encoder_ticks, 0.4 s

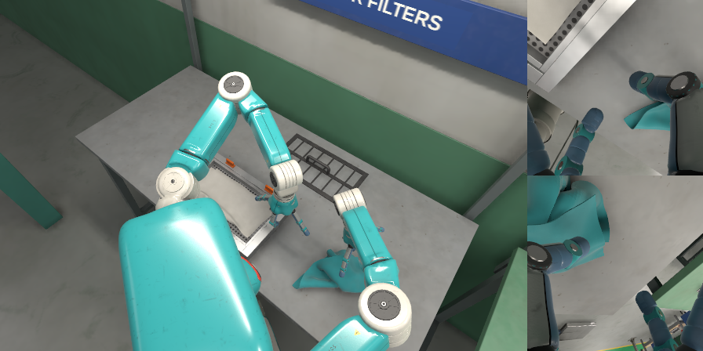R joints 104 12 -88 71 -93 95 -34, 491 -9 123, 23 -36 -91, 31 -86 41, 60, tips 0 -36 123, 96 0 108, 0 37 123, -96 0 109. L joints 101 64 -85 135 -76 77 118, 309 179 151, -1 0 -100, 87 49 -1, 36, tips 0 25 123, 96 0 108, 0 -24 123, -94 0 111. Torso joints 433. Base. Camera 69 -265 1030, 23 56 -80, 93 -37 0
3227,2190,1042,2851,994,3133,1661,60,0,-36,123,96,0,108,0,37,123,-96,0,109,3198,2779,1085,3586,1182,2922,3395,36,0,25,123,96,0,108,0,-24,123,-94,0,111,433,0,0,2048

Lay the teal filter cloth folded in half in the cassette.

3197,2131,1016,2779,965,3096,1606,60,0,-36,123,96,0,108,0,37,123,-96,0,108,3197,2782,1085,3591,1180,2921,3397,36,0,25,123,96,0,109,0,-24,123,-97,0,108,433,0,0,2048
